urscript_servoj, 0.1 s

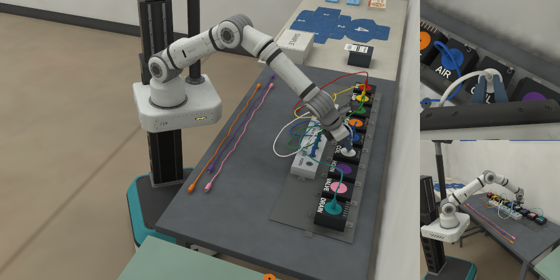R joints -37 50 71 41 42 -76, 604 530 85, 4 58 -81, 100 -7 0, 12. Torso joints 479. Base. Camera 1651 -252 994, -78 21 -59, 26 96 0
servoj([-0.6422, 0.8791, 1.2334, 0.7194, 0.7312, -1.3337])
rq_move(227)
set_torso([0.479])
set_base([0.000, 0.000, 0.0000])

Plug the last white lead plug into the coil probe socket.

servoj([-0.6422, 0.8979, 1.2376, 0.7358, 0.7150, -1.3556])
rq_move(254)
set_base([0.000, 0.000, -0.0002])
